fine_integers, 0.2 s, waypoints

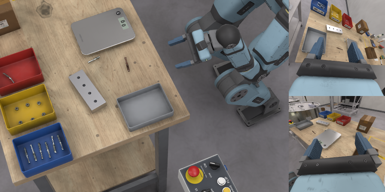R 554 -267 220, 79 61 -7, 61 -77 19, 94. L 565 312 238, 93 -21 -31, -9 -92 37, 68. Camera 965 1099 1516, -17 -47 -87, -92 38 -3
55400,-26690,21956,-19037,-8698,-18989,9400,56500,31151,23847,22791,2017,15751,6800

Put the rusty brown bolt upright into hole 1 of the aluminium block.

55369,-26666,21972,-19033,-8703,-18989,9400,57507,29175,22831,23446,2967,15015,6800
